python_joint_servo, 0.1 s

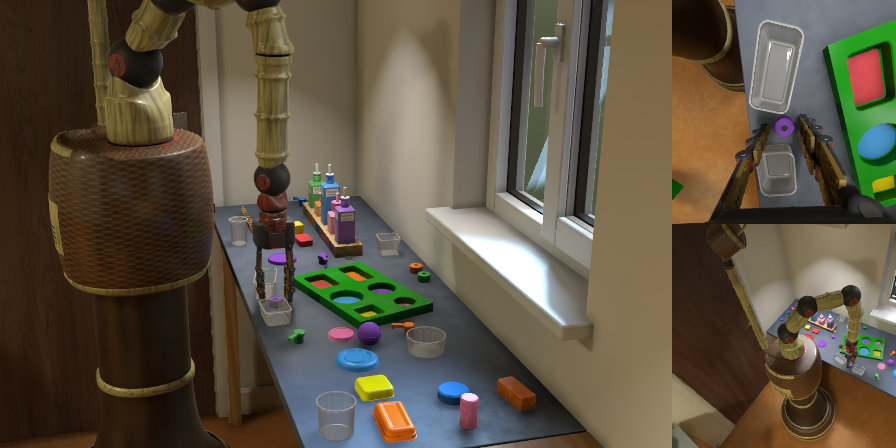R joints 51 38 39 105 -3 -2 47, 278 -308 815, 0 0 -100, 100 -9 0, 47. Torso joints 394. Camera -248 -2188 1633, 32 89 -32, 94 -34 0
arm.servo_j([0.896, 0.667, 0.683, 1.829, -0.058, -0.040, 0.827])
arm.gripper.move(0.047)
torso.move(0.394)

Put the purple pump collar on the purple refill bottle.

arm.servo_j([0.894, 0.694, 0.694, 1.803, -0.043, -0.050, 0.813])
arm.gripper.move(0.026)
